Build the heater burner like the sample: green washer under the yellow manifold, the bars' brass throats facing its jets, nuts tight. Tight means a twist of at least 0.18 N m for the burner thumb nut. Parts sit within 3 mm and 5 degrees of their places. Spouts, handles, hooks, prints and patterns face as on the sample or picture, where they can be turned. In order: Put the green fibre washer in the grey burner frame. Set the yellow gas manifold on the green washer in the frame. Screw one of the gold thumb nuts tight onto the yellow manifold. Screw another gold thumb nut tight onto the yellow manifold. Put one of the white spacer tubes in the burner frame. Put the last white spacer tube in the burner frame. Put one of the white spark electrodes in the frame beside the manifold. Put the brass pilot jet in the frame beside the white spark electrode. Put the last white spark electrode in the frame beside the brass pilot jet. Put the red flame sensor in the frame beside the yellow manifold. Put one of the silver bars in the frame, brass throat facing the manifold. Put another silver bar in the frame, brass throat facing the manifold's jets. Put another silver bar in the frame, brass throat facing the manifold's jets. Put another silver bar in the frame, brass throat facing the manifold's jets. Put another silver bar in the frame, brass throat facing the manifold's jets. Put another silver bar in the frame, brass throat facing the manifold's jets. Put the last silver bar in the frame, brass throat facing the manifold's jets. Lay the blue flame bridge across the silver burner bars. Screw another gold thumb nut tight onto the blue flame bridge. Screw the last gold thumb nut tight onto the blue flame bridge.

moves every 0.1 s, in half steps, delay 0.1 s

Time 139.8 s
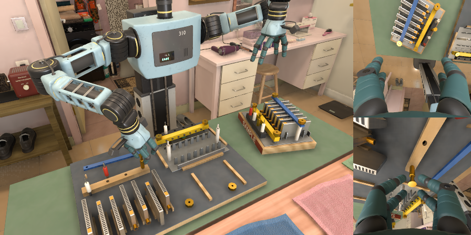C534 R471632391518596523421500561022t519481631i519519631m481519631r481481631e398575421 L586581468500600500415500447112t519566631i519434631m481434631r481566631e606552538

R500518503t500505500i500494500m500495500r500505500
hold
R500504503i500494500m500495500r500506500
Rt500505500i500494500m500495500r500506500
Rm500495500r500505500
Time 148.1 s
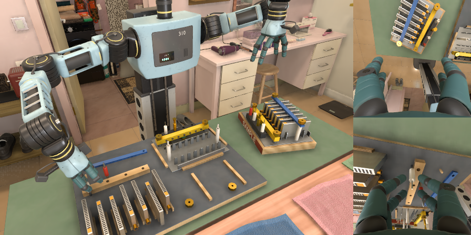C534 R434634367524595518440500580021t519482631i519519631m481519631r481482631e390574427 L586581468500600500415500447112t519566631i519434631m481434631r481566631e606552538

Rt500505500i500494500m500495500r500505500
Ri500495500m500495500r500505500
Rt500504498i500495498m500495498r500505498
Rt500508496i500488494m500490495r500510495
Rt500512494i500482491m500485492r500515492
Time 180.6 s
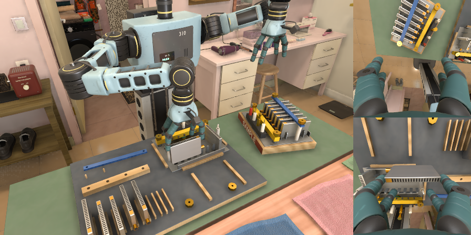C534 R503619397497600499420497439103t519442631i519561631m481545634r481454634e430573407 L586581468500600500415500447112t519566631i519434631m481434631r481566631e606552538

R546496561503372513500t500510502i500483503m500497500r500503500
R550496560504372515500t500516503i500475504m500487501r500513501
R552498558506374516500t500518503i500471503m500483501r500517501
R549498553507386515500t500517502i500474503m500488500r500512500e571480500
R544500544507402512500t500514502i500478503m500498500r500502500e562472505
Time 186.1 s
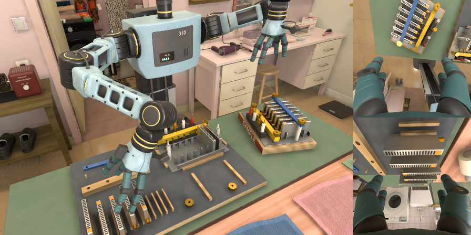C534 R460622348449583476543501410112t518435631i519565631m481565631r481435631e428565408 L586581468500600500415500447112t519566631i519434631m481434631r481566631e606552538

hold
hold
R503508500
R506516500499498498500
R506526500
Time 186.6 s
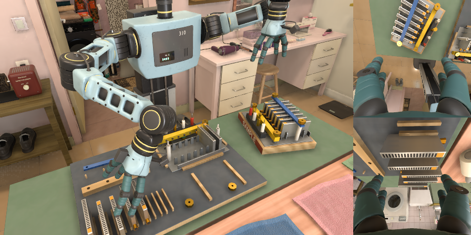C534 R460624347449582475544500410112t518435631i519565631m481565631r481435631e428566408 L586581468500600500415500447112t519566631i519434631m481434631r481566631e606552538

R503530503
R500528503
R500520503t500506500i500495500m500495500r500505500
R500514503
Rt500505500i500495500r500505500
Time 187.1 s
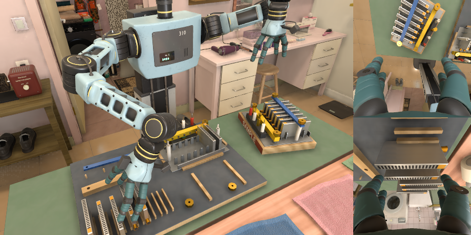C534 R461630347449582475545500410108t518438631i519563631m481562631r481437631e429568407 L586581468500600500415500447112t519566631i519434631m481434631r481566631e606552538

Rt500499500i500499500m500496500r500504500
R498500501t500502501i500498501m500499500r500501500
R498500501t500511503i500484504m500487503r500513503
Rt500521503i500469504m500473503r500527503
Rt500527502i500459501m500463501r500537501
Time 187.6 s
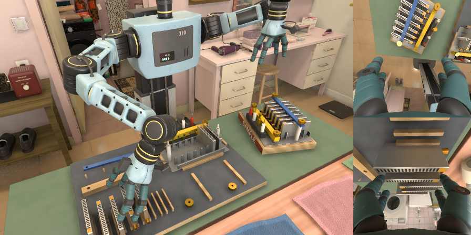C534 R461630347450582474545500411103t518441631i519560631m481554633r481447633e429569407 L586581468500600500415500447112t519566631i519434631m481434631r481566631e606552538

Rr500529499
R498498501
R498492501t500518502i500471502m500504500r500496500
R498480501t500513502i500478503m500516501r500484501
R500464503t500509502i500484503m500522501r500478501
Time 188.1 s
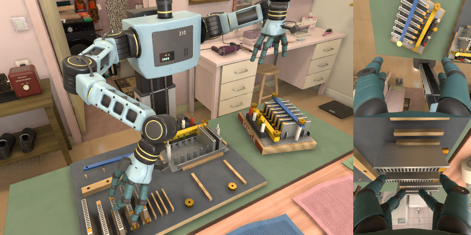C534 R461630347450583474545500411102t518442631i519560631m481525634r481475634e429568407 L586581468500600500415500447112t519566631i519434631m481434631r481566631e606552538

R500438503t500507501i500488502m500520499r500480499
R498416504t500506501i500490502m500516499r500484499
R500402506500502500500t500507501i500488502m500508499r500492499
R503402510497508497500t500512502i500481503m500496500r500503500
R513412525491524484500t500518502i500471503m500484500r500516500
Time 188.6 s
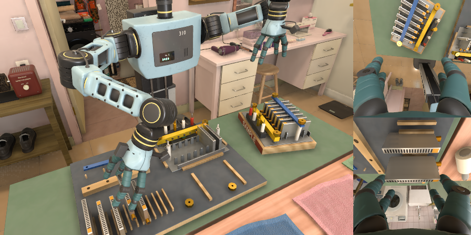C534 R461615348450583475544499410103t518441631i519561631m481548634r481452633e427562408 L586581468500600500415500447112t519566631i519434631m481434631r481566631e606552538

R526428546484544472500t500520502i500468502m500481500r500519500
R541456570477570457500t500518502i500471503m500488500r500512500
R553482588476592447500t500513502i500479503m500502500r500498500e471498509
R564502601478608443500t500509502i500484503m500512500r500488500
R569508604485614442500t500507502i500488503m500516500r500484500
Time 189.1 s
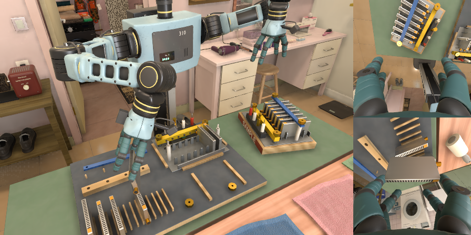C534 R469604360465592482499480402102t518442631i519560631m481534634r481466634e422560410 L586581468500600500415500447112t519566631i519434631m481434631r481566631e606552538

R575510604492618444500t500505501i500491502m500515499r500486499
R578508602499620446500t500505502i500493502m500511499r500489499
R582506601506622451500t500508502i500486503m500501500r500499500
R585504598514622454500t500515502i500477503m500489501r500511501e491508502
R587504594522622458500t500522502i500465502m500476500r500524500e496506501
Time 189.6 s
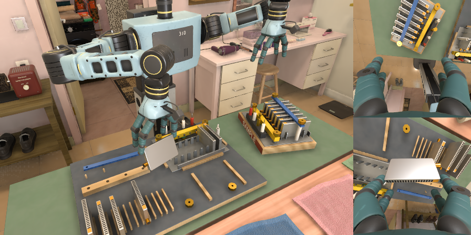C534 R484606380492600495424490436103t518441631i519561631m481550633r481450633e418563411 L586581468500600500415500447112t519566631i519434631m481434631r481566631e606552538

R587500591530622461500t500526501i500459500m500472498r500528498
R587498588539622465500t500523502i500464502m500483499r500517499
R586496584544620468500t500516502i500473503m500502500r500498500
R585496580552618472500t500511502i500480503m500516501r500484501
R583498577558614475500t500508502i500485503m500520501r500480501
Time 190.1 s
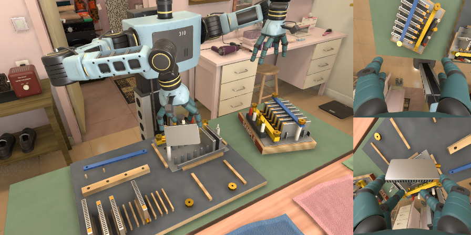C534 R503606400522597511404519522101t518443631i519560631m481525633r481475633e417564411 L586581468500600500415500447112t519566631i519434631m481434631r481566631e606552538

R576508569563604478500t500506501i500489502m500518499r500482499e502516499
R567524561561590483500t500505502i500491502m500514499r500486499e497516500
R546550542547564487500t500507502i500490502m500508499r500492499e497524500
R528570527530540493500t500511502i500483503m500498500r500502500
R512570514t500517502i500474503m500486501r500514501
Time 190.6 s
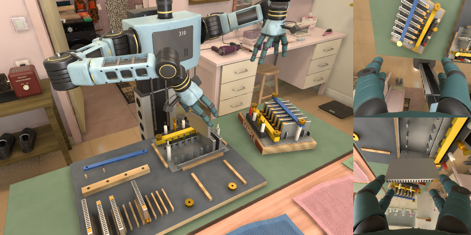C534 R519609415547585524448505585104t518441631i519561631m481549634r481451633e417568410 L586581468500600500415500447112t519566631i519434631m481434631r481566631e606552538

R504554507506508498500t500524502i500462502m500474499r500526499
R498530504t500522502i500464502m500480499r500520499
R497514503t500517502i500472503m500494500r500506500
Rt500512502i500479503m500510501r500490501
Rt500508502i500484503m500517501r500483501
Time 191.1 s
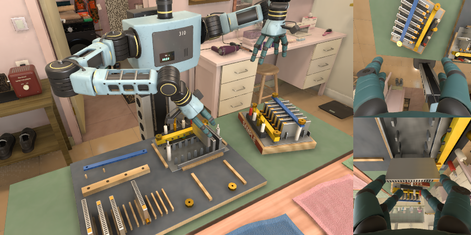C534 R520620416550583525456500590102t518443631i519561631m481529634r481471634e416572411 L586581468500600500415500447112t519566631i519434631m481434631r481566631e606552538

Rt500506501i500488502m500518499r500482499
Rt500504501i500492502m500516498r500484498
R501500502498500507500t500506501i500488502m500508499r500492499
R501502502495500512500t500511502i500482503m500497500r500503500
R500506500495500512500t500516502i500474503m500486501r500514501
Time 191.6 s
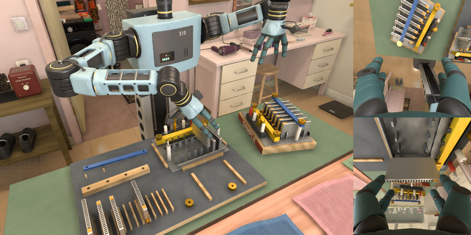C534 R520620416549584524456500590103t518441631i519561631m481549633r481451633e418572410 L586581468500600500415500447112t519566631i519434631m481434631r481566631e606552538

R500508500496502508500t500518502i500472503m500483500r500516500
R498510501t500516502i500474503m500489500r500511500
R498512501t500512502i500480503m500501500r500499500
R498516501t500508502i500485503m500510500r500490500
R498518501t500506502i500488503m500514500r500486500
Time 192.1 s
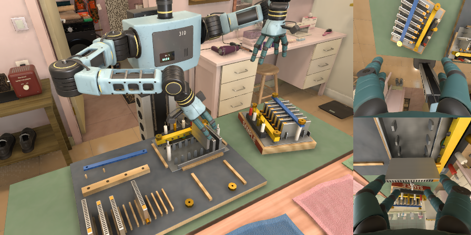C534 R521622416545586522456499590102t518442631i519560631m481536634r481464634e420572410 L586581468500600500415500447112t519566631i519434631m481434631r481566631e606552538

R498524501t500505501i500491502m500513499r500487499
R498530501i500492502m500510499r500491499
R498532501t500509502i500485503m500499500r500501500
R497528503t500516502i500475503m500486500r500514500
R497518503t500521502i500467502m500477500r500523500
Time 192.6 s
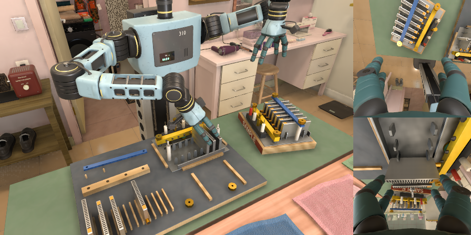C534 R521628416545586522456499590103t518441631i519561631m481549634r481451633e420574410 L586581468500600500415500447112t519566631i519434631m481434631r481566631e606552538

Rm500482500r500518500
Rt500515502i500475503m500496500r500504500
Rt500511502i500482503m500509500r500491500
Rt500508502i500486503m500516500r500484500
Rt500505501i500491502m500510500r500490500
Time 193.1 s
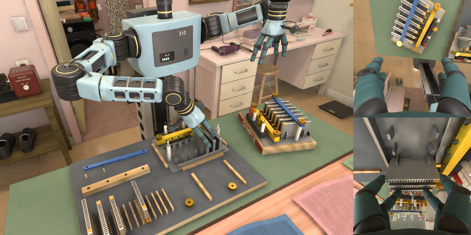C534 R520630416545587523456499590102t518442631i519560631m481534634r481466634e420574410 L586581468500600500415500447112t519566631i519434631m481434631r481566631e606552538

R500500503t500502500i500497501m500497500r500503500
R500498503t500499500i500501500m500491500r500509500
R500494503t500498500i500503500m500493499r500507499
R498490501t500496500i500504500m500500499r500500499
R498480501t500493500i500505500m500521497r500478497
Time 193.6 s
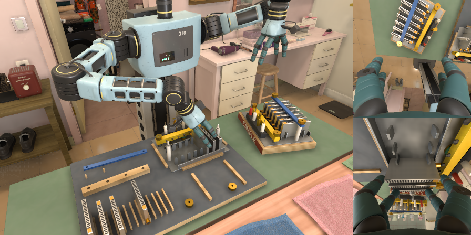C534 R521630416545587522456499590107t518439630i519563630m481536634r481464634e420574410 L586581468500600500415500447112t519566631i519434631m481434631r481566631e606552538

R497468500t500495501i500503501m500532497r500468497
R491446492i500501501m500526498r500474498
R481428477498498501500
R458434449t500501500m500504499r500496499
R436452421497500503500t500502500i500499500
